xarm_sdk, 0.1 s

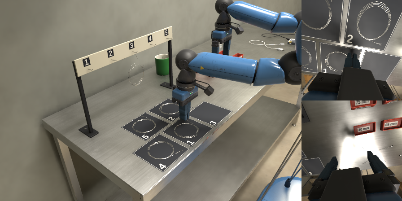R 529 -33 132, 0 0 -100, 0 -100 0, 94. L 468 344 26, 5 0 -100, -2 -100 0, 5. Base. Camera 2 996 553, 61 -62 -49, -74 -67 -7
right.set_servo_cartesian([529.1, -33.1, 132.3, 180.0, 0.0, 0.0])
right.set_gripper_position(850)
left.set_servo_cartesian([467.9, 344.3, 26.5, -180.0, -2.8, -1.3])
left.set_gripper_position(42)
base.move(0.0, 0.0, 0.0)

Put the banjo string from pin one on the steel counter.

right.set_servo_cartesian([529.4, -33.0, 132.2, 180.0, 0.0, 0.0])
left.set_servo_cartesian([468.6, 344.3, 21.9, -180.0, -2.8, -1.3])
left.set_gripper_position(232)
base.move(0.1, 0.1, 0.0)
